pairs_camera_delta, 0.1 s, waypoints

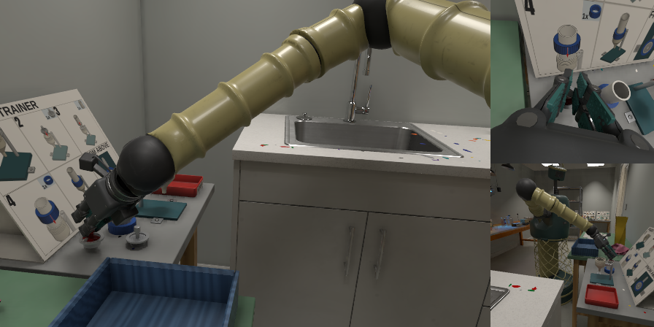R -301 108 708, -65 47 59, 56 -23 80, 11. Camera 404, 4 -95 -31

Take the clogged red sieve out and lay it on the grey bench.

position x=-2 y=+16 z=+3 rotation rx=-0.2 ry=-0.3 rz=+0.0 grip=-11
